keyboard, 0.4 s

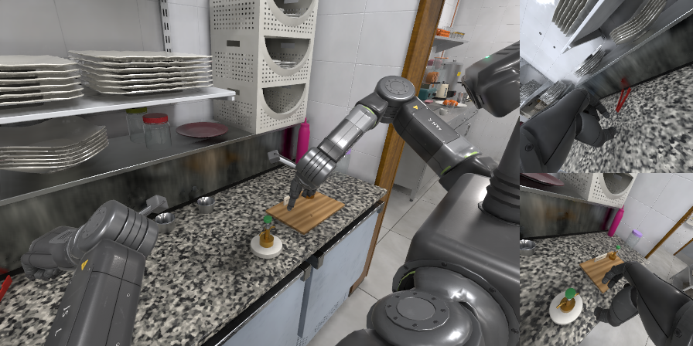R 112 419 693, -21 96 17, 30 -11 95, 47, tips 15 15 124, 24 78 125, 6 77 125, -10 40 66, -21 40 60. L -320 374 348, -32 94 12, 88 34 -33, 9, tips 15 -29 124, 15 -64 125, 6 -44 74, -10 -40 66, -21 -39 60. Base. Camera 1471, 2 43 90, 100 -4 0

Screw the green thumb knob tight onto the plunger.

R> d25 r19 s14 i5 q18 j2 x1 L> d1
